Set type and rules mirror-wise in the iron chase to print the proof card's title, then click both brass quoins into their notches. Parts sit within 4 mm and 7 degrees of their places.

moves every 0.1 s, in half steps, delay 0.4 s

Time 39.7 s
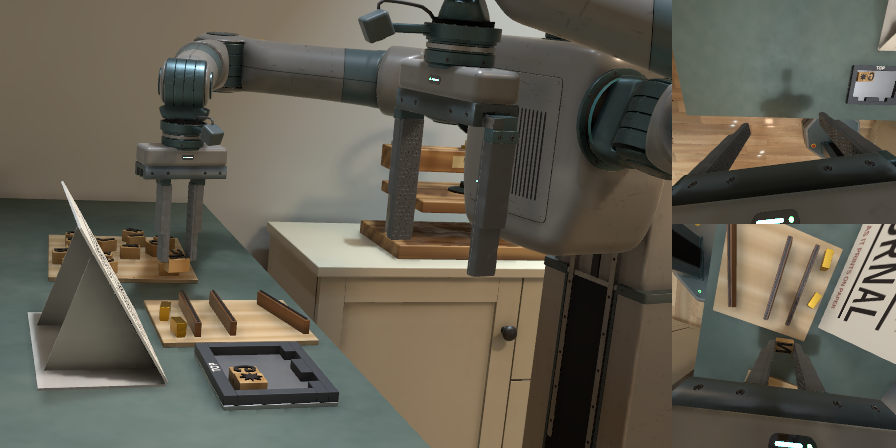C512 R450606638500600501412500452033e453534726 L530561490500600500453500588128e612516478

R571502331498512500500
R573504331498512500500
R573506331498512500500
R572508333498510500500
R564508349498510500500
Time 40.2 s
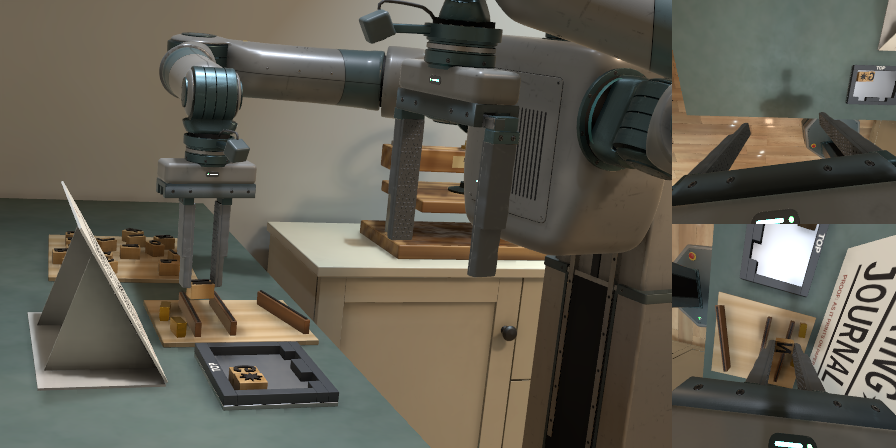C512 R463606605500600501408501460033e447534691 L530561490500600500453500588128e612516478

R555510370498508500500
R540510405496506501500
R529510435496506501500
R515506465
hold
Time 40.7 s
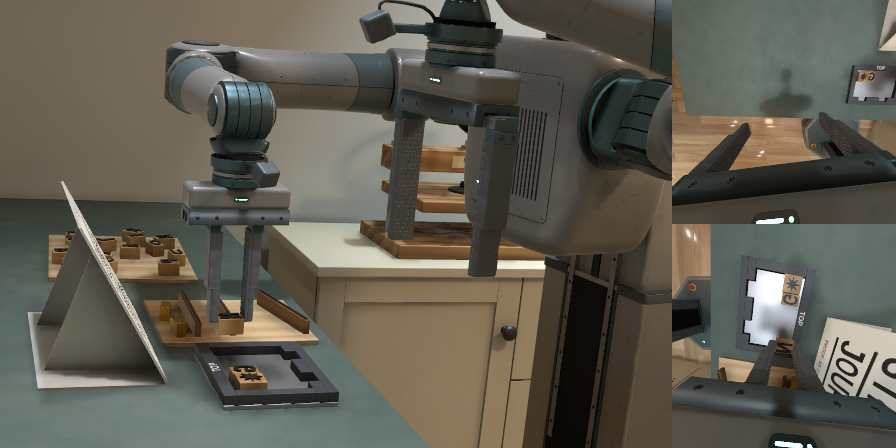C512 R477607573501600501406501467033e452536657 L530561490500600500453500588128e612516478

hold
hold
hold
hold
hold
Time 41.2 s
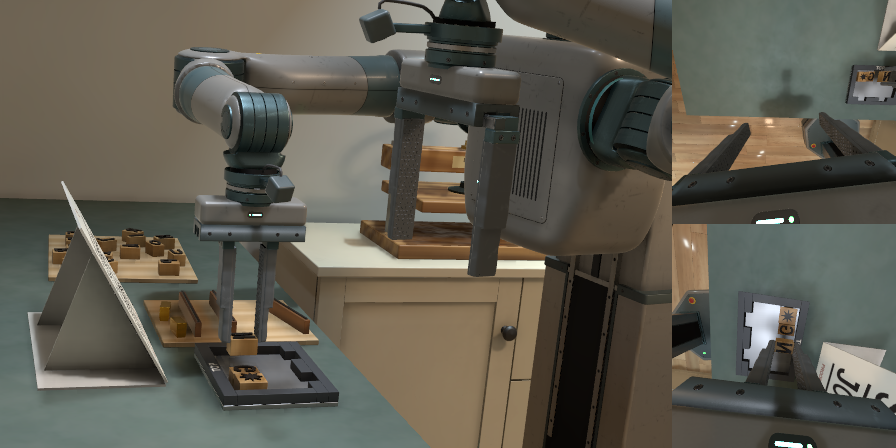C512 R481609562501600500405500470033e457537644 L530561490500600500453500588128e612516478

hold
R501498504
R501498504500500502500
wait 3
R501510504
R500524502
R502538502
R502544500500498500500
R502536498
